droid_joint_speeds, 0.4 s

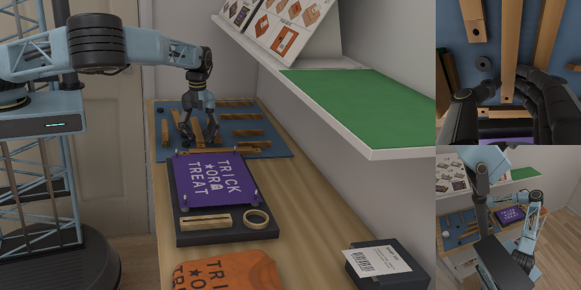R joints -30 72 79 113 -80 72 61, 148 612 35, 1 5 -100, 18 98 5, 25, tips 0 -25 175, 30 22 178, 0 23 178, -30 22 178. Torso joints 464. Base. Camera 1329 225 621, -83 32 -45, 34 94 4

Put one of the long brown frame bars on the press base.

[0.12, -0.07, 0.14, -0.06, 0.14, 0.11, -0.17, 0.93, 0.000, 0.000, 0.000, 0.000, 0.000, 0.000, 0.000, 0.000, 0.000, 0.000, 0.000, 0.000, 0.004, 0.000, 0.000, 0.000]
